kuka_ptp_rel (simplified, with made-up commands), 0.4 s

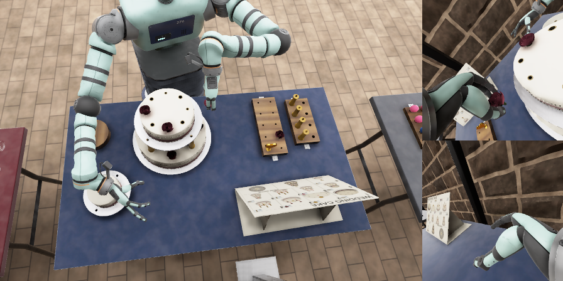R joints 57 45 -3 53 116 -74 29, 704 -307 163, 4 86 -50, 100 -4 0, 81, tips 13 -1 104, 18 79 105, 3 128 86. L joints 99 44 -53 115 105 -120 111, 501 16 284, 0 1 -100, -97 26 0, 28, tips 13 -18 104, 18 -59 105, 3 -59 105. Torso joints 153. Base. Camera 960 -204 1117, -35 19 -92, 37 93 5

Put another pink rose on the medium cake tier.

R: PTP_REL {A1 0.05, A2 0.10, A3 -0.07, A4 0.30, A5 -0.09, A6 0.05, A7 0.30}
L: PTP_REL {A1 9.83, A2 -10.14, A3 -3.33, A4 -8.62, A5 3.74, A6 -2.76, A7 6.25}
L: GRIP(13.6)
SET_torso({t1 -0.8})
